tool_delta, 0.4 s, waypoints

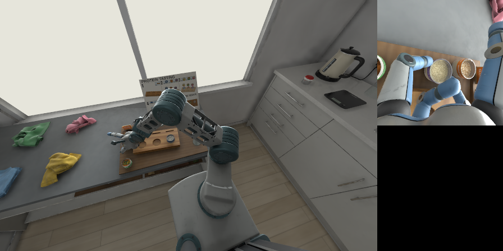R -402 717 403, -62 76 19, 29 0 96, 46, tips 0 -34 159, 116 0 144, 0 31 159, 23 0 98. Base. Camera 765, 0 79 61, 100 0 0

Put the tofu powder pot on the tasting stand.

R504500495500500500485t500510494i500500500m500487496r500500500 B500500500
